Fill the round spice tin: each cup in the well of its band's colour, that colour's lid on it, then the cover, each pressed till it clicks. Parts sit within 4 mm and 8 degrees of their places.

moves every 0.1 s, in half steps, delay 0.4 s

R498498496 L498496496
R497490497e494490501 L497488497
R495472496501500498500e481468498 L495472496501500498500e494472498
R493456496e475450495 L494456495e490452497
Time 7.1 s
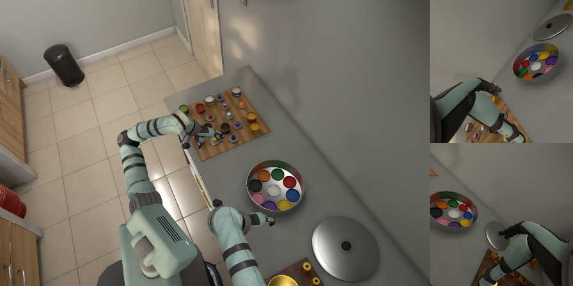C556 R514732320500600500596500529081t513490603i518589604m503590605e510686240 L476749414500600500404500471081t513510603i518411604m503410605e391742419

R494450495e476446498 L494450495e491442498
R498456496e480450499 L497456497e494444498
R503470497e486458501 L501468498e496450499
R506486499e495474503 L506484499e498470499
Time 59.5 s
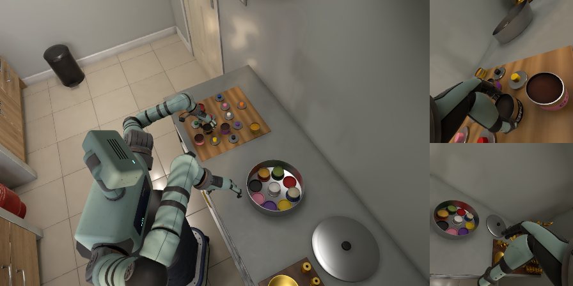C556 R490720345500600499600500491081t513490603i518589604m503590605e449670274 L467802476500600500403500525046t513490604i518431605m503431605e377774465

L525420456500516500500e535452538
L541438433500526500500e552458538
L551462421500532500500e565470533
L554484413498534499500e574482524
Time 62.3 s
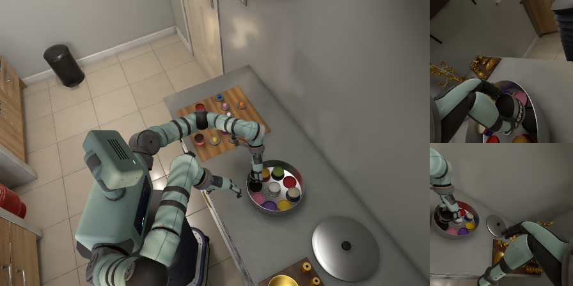C556 R490720345500600499600500491081t513490603i518589604m503590605e449670274 L523784393500600500485500599046t514490605i518431605m503431605e464760454

L497532498
L498522499t500489499i500508500m500503500e495520489
L498514499t500496500i500503500m500501500
L496510499t500501500i500499500m500499500
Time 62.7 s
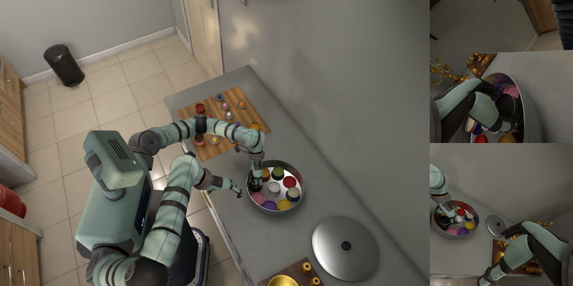C556 R490720345500600499600500491081t513490603i518589604m503590605e449670274 L523797393500600500485500599046t513490605i518431605m503431605e461767453

L497504498t500501500i500499500m500499500
L498500499t500502500i500498500m500498500
L498500499t500502500i500498500m500497500
Lt500503500i500496500m500496500
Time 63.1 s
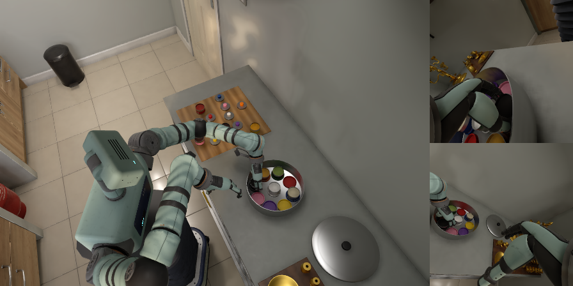C556 R490720345500600499600500491081t513490603i518589604m503590605e449670274 L523802393500600500485500599048t513491605i518430605m503431605e460770451

Lt500503500i500498500m500498500
Lm500499500
hold
hold
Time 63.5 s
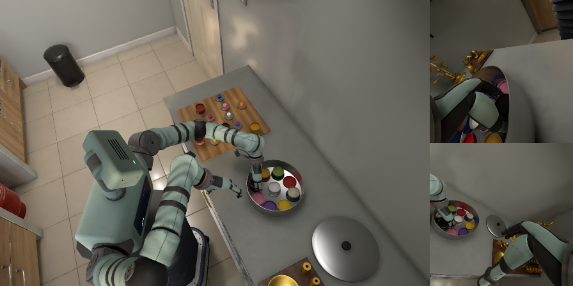C556 R490720345500600499600500491081t513490603i518589604m503590605e449670274 L523802393500600500485500599052t513493605i518428605m503428605e460771451

L497492498
L497476498
L498458499t500503500i500497500m500496500
L498432503t500504500i500496500
L489414512
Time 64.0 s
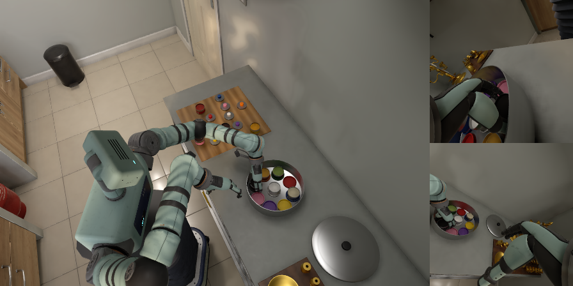C556 R490720345500600499600500491081t513490603i518589604m503590605e449670274 L523802393500600500485500599056t513495605i518426605m503427605e460771451

L474430543500494500500
L457456573500488500500
L448478588499486502500e431484564
L446492594499486502500
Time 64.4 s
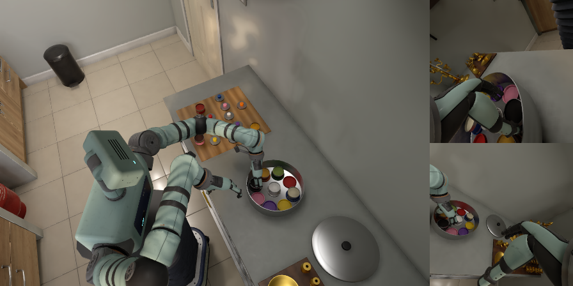C556 R490720345500600500600500491081t513490603i518589604m503590605e449670274 L521787395500600500484500599063t513499605i518423605m503423605e462763455

L446498594500486500500
L446500594502486501500
L447500593500488503500
L446498594502488501500e415484532
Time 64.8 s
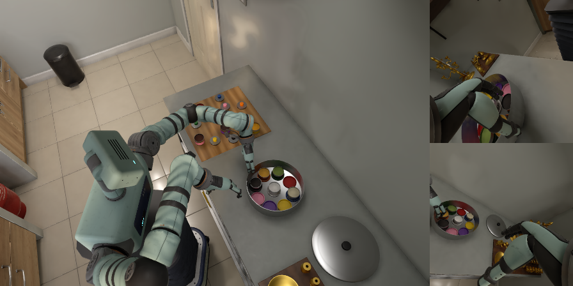C556 R490720345500600499600500491081t513490603i518589604m503590605e449670274 L512783412501600500475500597064t513499605i518423605m503423605e447758469

L446498594502486501500e415488525
L445500596502486501500e421494517
L445498596502486501500
L446498594502486501500
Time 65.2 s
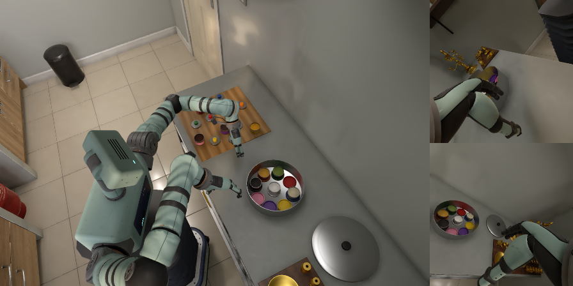C556 R490720345500600500600500491081t513490603i518589604m503590605e449670274 L500783433501600500466500594064t513499605i518423605m503423605e427753479

L446500594502486501500
L446500594502486501500
L446498594502486501500
L445500596502486501500
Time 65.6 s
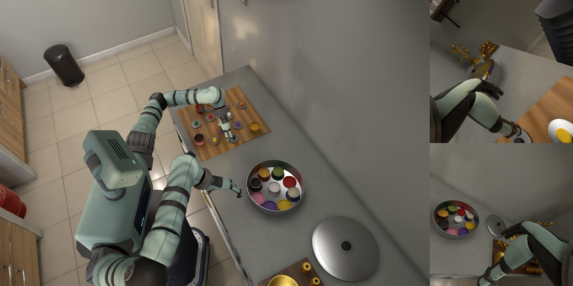C556 R490720345500600500600500491081t513490603i518589604m503590605e449670274 L488783454501600500456501590064t513499605i518423605m503423605e409752481

L445504596502484501500
L445506596502484501500
L443512595502486501500
L444518593502486501500
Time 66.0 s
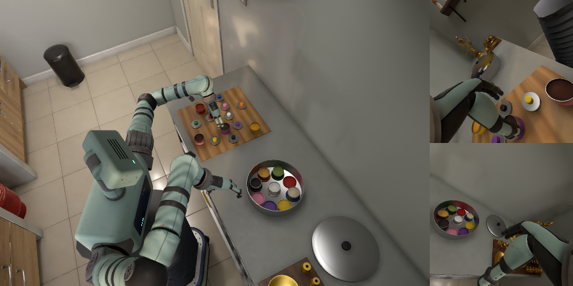C556 R490720345500600500600500491081t513490603i518589604m503590605e449670274 L477783475501600500447501585064t513499605i518423605m503423605e397753481

L447522590502486501500
L450524585502488501500e504510498
L459520567503490502500
L470514545503492502500
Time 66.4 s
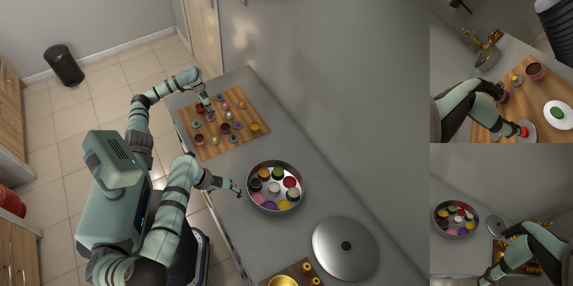C556 R490720345500600500600500491081t513490603i518589604m503590605e449670274 L464787498501600499437501577064t513499605i518423605m503423605e391752480

L482506524
hold
hold
hold
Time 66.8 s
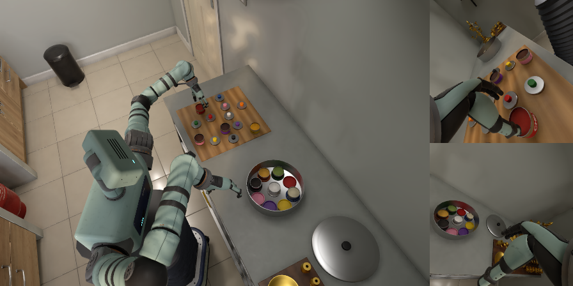C556 R490720345500600499600500491081t513490603i518589604m503590605e449670274 L457791510500600500432500573064t513499605i518423605m503423605e392754479

L497514498
L498532499t500498500i500502500m500502500
L498538499m500501500
L498536499t500494500i500504500m500503500
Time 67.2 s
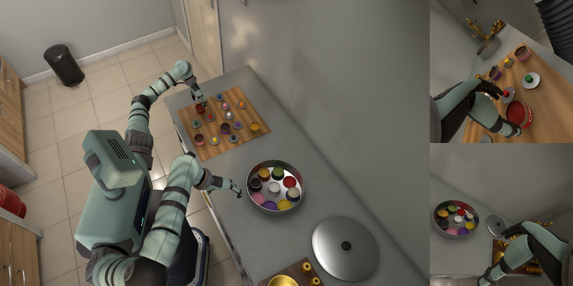C556 R490720345500600500600500491081t513490603i518589604m503590605e449670274 L456792511500600501432499573064t513499605i518423605m503423605e392753479

L497524498t500497500i500504500m500505500
L497512498t499493500i500509500m500510500
Lt499490500i500512500m500512500
L498498499t500490500i500511500m500510500
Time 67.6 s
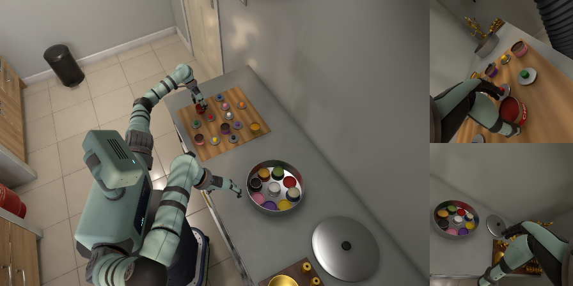C556 R490720345500600499600500491081t513490603i518589604m503590605e449670274 L456800512500600500432499573058t513496605i518426605m503425605e393758478

Lt500499500i499500500m501500500
Lt501493499i499502499m501500499
Lt501487499i500505499m500502499
Lt501486499i500507499m500504499
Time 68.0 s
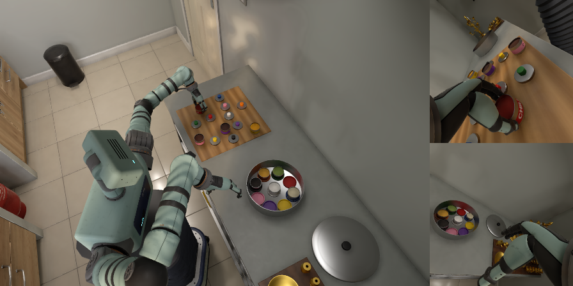C556 R490720345500600500600500491081t513490603i518589604m503590605e449670274 L456802512500600500432499573047t513493605i518433606m503433606e393759478

Lt500485498i500510499m500506499
Lm500507499
hold
L497496498m500506499
hold
L497494498
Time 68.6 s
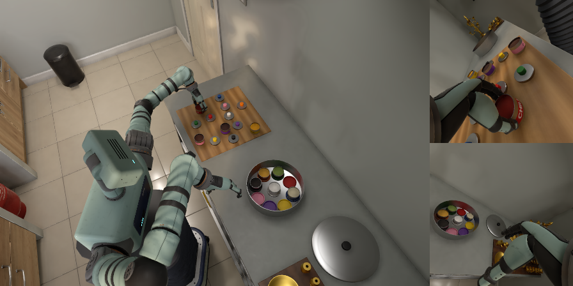C556 R490720345500600499600500491081t513490603i518589604m503590605e449670274 L456802512500600500432499573046t513491604i518433605m503433605e393759478

L498478499
L500458497
L504432491
L511414481
L529420460498502499500
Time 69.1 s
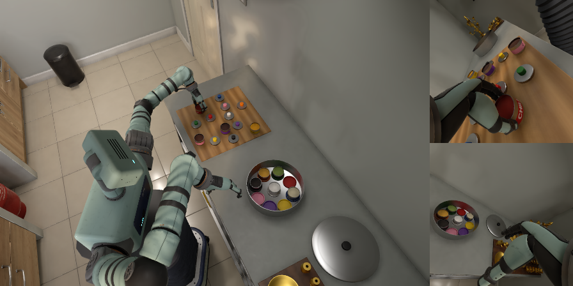C556 R490720345500600499600500491081t513490603i518589604m503590605e449670274 L456800512500600501432499573046t513491604i518433605m503433605e393758478

L548438441
L561462430500504500500
L565484424500504500500
L568494421498504499500
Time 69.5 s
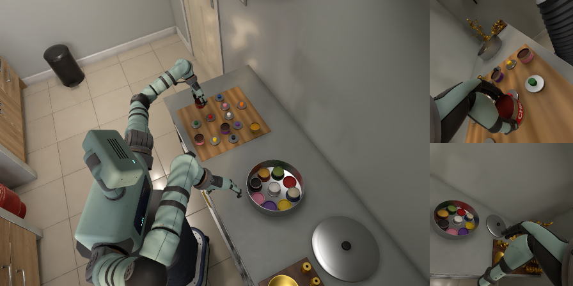C556 R490720345500600499600500491081t513490603i518589604m503590605e449670274 L460784507500600500432500573046t513491604i518433605m503433605e391750480

L567496418498504499500
L567496418498504499500
L567496418500504497500
L569496419500504497500t502485499e557506500
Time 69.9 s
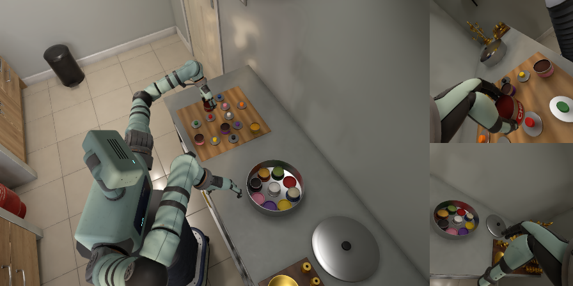C556 R490720345500600499600500491081t513490603i518589604m503590605e449670274 L475780491499600501434499575046t513491604i518433605m503433605e397748481

L569498419498504499500
L569498419500504497500
L569496419500504497500
L569496419500504497500
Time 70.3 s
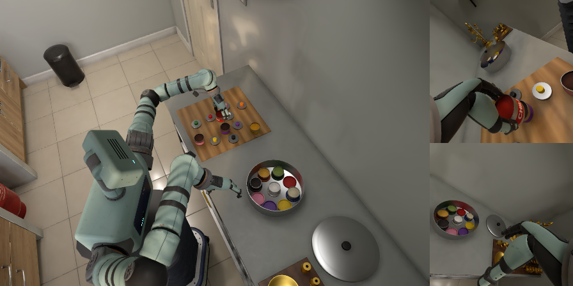C556 R490720345500600499600500491081t513490603i518589604m503590605e449670274 L492780471499600500437499578046t513491604i518433605m503433605e407748482

L569496419500504497500
L569496419500504497500
L570496417500504497500
L570496417498504499500
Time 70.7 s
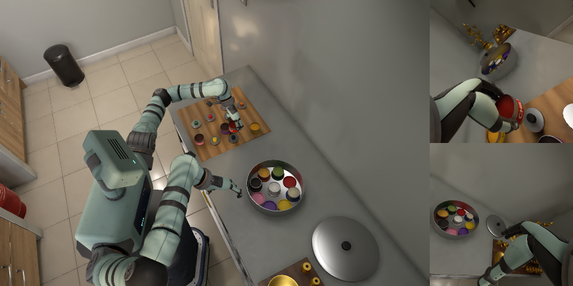C556 R490720345500600499600500491081t513490603i518589604m503590605e449670274 L508780454499600501439499580046t514491605i518433605m503433605e423747481

L570496417498504499500
L570496417500504497500
L569494416500504497500
L568494416500504497500t500485498
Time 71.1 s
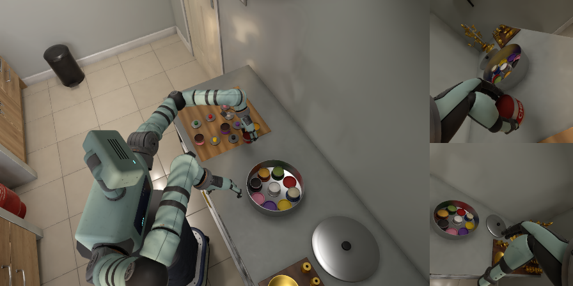C556 R490720345500600499600500491081t513490603i518589604m503590605e449670274 L522781439499600500442499581046t514491605i518433605m503433605e441749475

L570496417502504497500
L568496416501504498500
L568496416500504497500
L567496418500504497500
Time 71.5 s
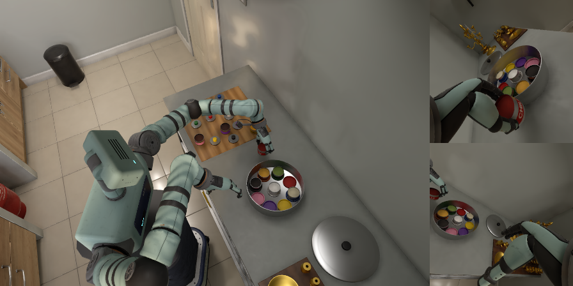C556 R490720345500600499600500491081t513490603i518589604m503590605e449670274 L538781421499600500444500583046t514491605i518433605m503433605e459753462

L561496423501504498500
L548496438502504497500
L532494456
L515494476
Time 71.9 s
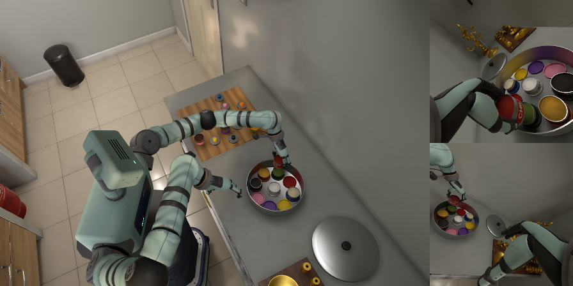C556 R490720345500600499600500491081t513490603i518589604m503590605e449670274 L555781402499600499447500585046t513491605i518433605m503433605e475752444

hold
hold
hold
L500512500
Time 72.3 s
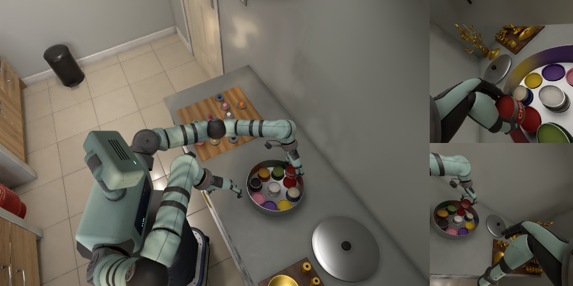C556 R490720345500600500600500491081t513490603i518589604m503590605e449670274 L561781394499600500448500586046t513491605i518433605m503433605e482748432

L500530500
L498548499
L498560499
L497554498
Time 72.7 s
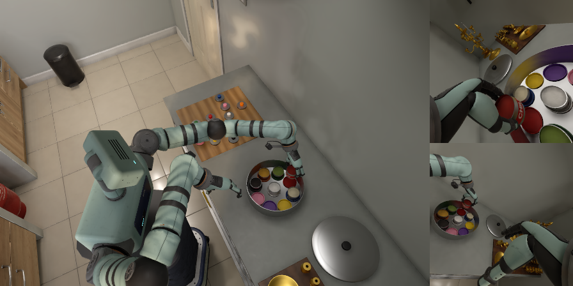C556 R490720345500600499600500491081t513490603i518589604m503590605e449670274 L562782395500600500448500585046t513491605i518433605m503433605e482749432

L496544499
L496530499
L497522498t499489499i500507499m500504499
L497514498t500496500i500502500m500501500
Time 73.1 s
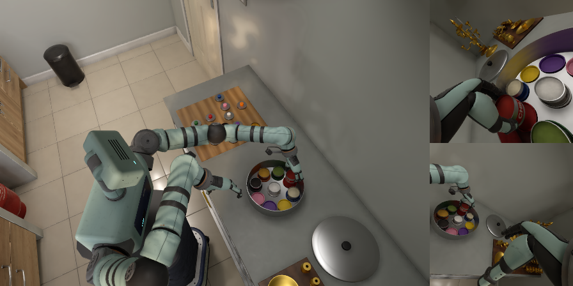C556 R490720345500600499600500491081t513490603i518589604m503590605e449670274 L562795395500600500448500585046t513491605i518433605m503433605e481754430

L497508498t500501500i500499500m500499500
L496504499i500499500m500499500
Lt500501500i500498500m500498500
L498498499t500502500i500498500m500497500
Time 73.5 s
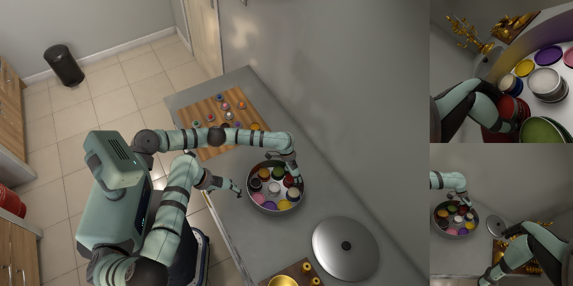C556 R490720345500600499600500491081t513490603i518589604m503590605e449670274 L562801395500600500448500586047t513492604i518433605m503432605e480757428

Lt500504500i500496500m500496500
hold
Lt500502500
Lm500499500
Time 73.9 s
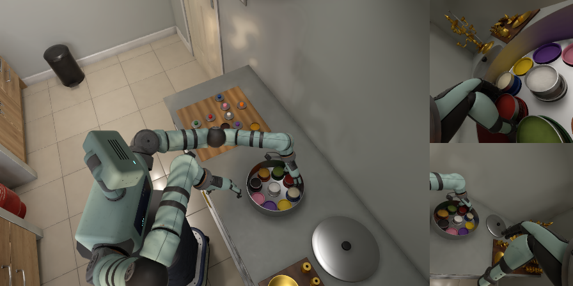C556 R490720345500600499600500491081t513490603i518589604m503590605e449670274 L562802395500600500448500585051t513494605i518430605m503430605e480757428

hold
L496496499i500499500m500499500
hold
L496496499
Lt500499500
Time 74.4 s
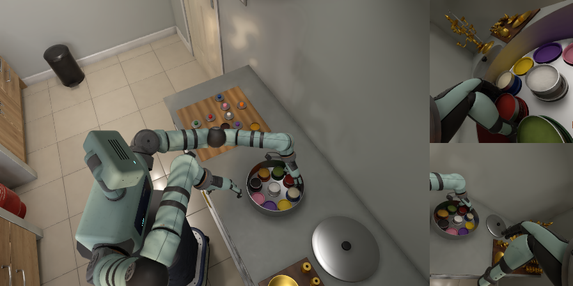C556 R490720345500600499600500491081t513490603i518589604m503590605e449670274 L562802395500600500448500585057t513497605i518427605m503427605e480757428

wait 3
L496492499
L496476499i499500500
L496458499t499502500i499497500m501496500
L493430500t499503500i500496500
L484414505m500496500
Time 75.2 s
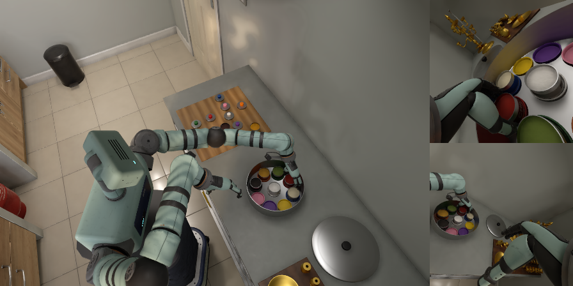C556 R490720345500600499600500491081t513490603i518589604m503590605e449670274 L562802395500600500448500585057t513496605i518427605m503427605e480757428

L457430525500498500500i500498500
L425456545500496500500
L410478556499496502500
L406492558499496502500
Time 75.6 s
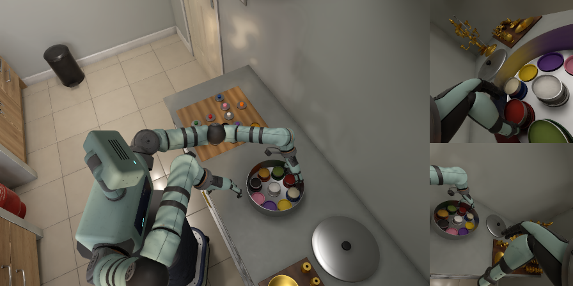C556 R490720345500600500600500491081t513490603i518589604m503590605e449670274 L561789396500600500448500586063t513498605i518423605m504423605e480753433

L404496556499496502500
L406498555499496502500
L407500553499496502500
L407500556498496503500
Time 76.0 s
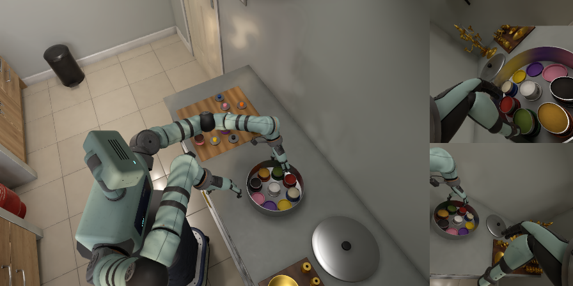C556 R490720345500600499600500491081t513490603i518589604m503590605e449670274 L543783407501600501445500584064t512499605i518422605m503422605e466756454

L406498558499496504500e408480559
L405498559500496503500e403474551
L406500558499496502500e395470545
L407498556499496502500e395472535
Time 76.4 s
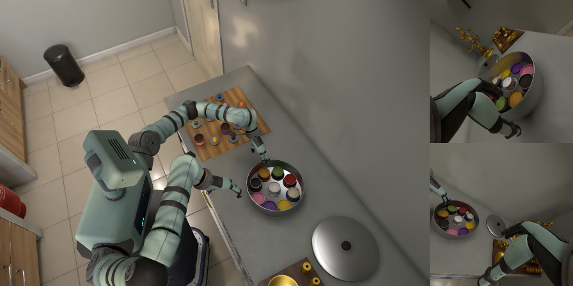C556 R490720345500600500600500491081t513490603i518589604m503590605e449670274 L522783419501600500442501582064t512499605i518422605m503422605e446754471

L406498555502496501500e396486523
L407500556502494501500e395504512
L407504556e393520501
L406506558500496503500e394522492
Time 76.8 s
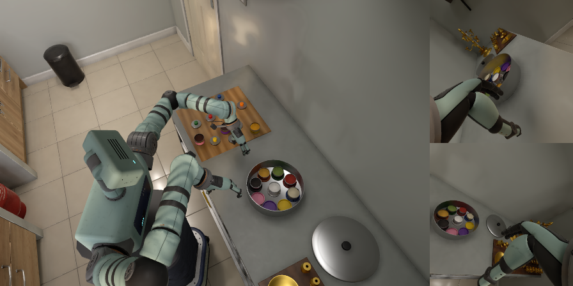C556 R490720345500600500600500491081t513490603i518589604m503590605e449670274 L499783433501600500439501579064t512499605i518422605m503422605e423748481

L406512558500494503500e396522483
L409518557e397528475
L413522555502496501500
L418524552502494501500
